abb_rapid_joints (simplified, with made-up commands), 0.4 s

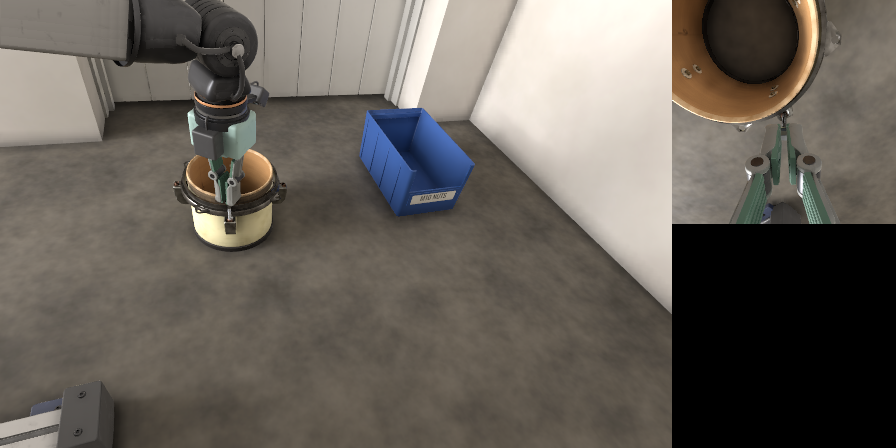R joints -21 75 247 247 0 -75 150, 908 338 154, 0 0 -100, 78 -62 0, 5. Torso joints 142. Base. Camera 859 -141 555, 32 65 -69, 94 -32 13
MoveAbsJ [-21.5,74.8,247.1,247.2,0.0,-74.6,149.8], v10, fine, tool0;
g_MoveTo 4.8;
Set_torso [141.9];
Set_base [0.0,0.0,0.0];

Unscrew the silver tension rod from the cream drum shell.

MoveAbsJ [-21.5,74.8,246.9,247.0,0.0,-74.6,144.1], v10, fine, tool0;
g_MoveTo 0.0;
